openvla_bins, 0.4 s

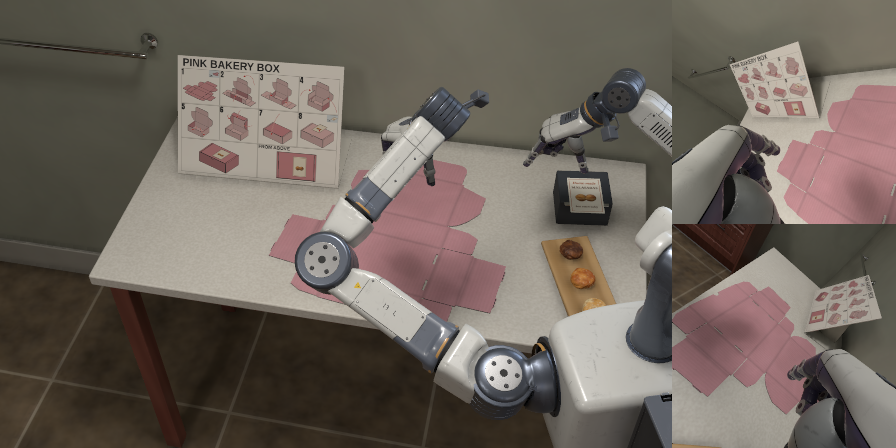R 456 -123 1853, 6 69 72, -97 -13 20, 72, tips 15 -12 123, 16 105 124, 6 44 77, -10 40 71, -21 37 69. L 146 -117 1719, 5 70 72, 56 57 -60, 72, tips 15 12 123, 15 -106 124, 6 -44 74, -10 -40 66, -21 -39 60. Camera 1540, -5 -69 -72

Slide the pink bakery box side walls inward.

118 141 135 125 151 145 150 128 137 129 128 119 129 128 128 128 128 128 128 128 129 126 114 131 152 125 136 134 191 128 128 128 128 128 128 128 128 128 128 128 128 128 128 128
